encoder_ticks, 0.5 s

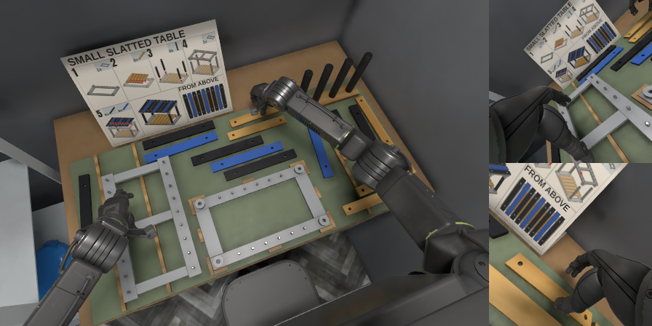R joints 52 17 -50 59 28 -58 32, 682 -137 70, -1 1 -100, 100 4 -1, 44, tips 13 11 105, 20 66 106, 5 69 105, -9 34 56, -18 33 50. L joints 20 76 -36 130 41 -63 55, 440 298 159, 0 0 -100, -100 0 0, 81, tips 13 11 103, 20 -89 104, 6 -89 105, -8 -34 55, -18 -33 50. Torso joints 818. Base. Camera 211 103 847, 35 -15 -92, -35 -94 2
2635,2238,1481,2717,2363,1392,2408,44,13,11,105,20,66,106,5,69,105,-9,34,56,-18,33,50,2277,2915,1640,3530,2511,1327,2676,81,13,11,103,20,-89,104,6,-89,105,-8,-34,55,-18,-33,50,818,0,0,2048

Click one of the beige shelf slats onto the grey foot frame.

2633,2233,1481,2701,2357,1408,2407,36,13,14,105,20,64,106,5,64,105,-9,34,55,-17,33,50,2277,2915,1640,3530,2511,1327,2676,81,13,10,103,20,-89,104,6,-89,105,-8,-34,56,-18,-33,51,818,0,0,2048
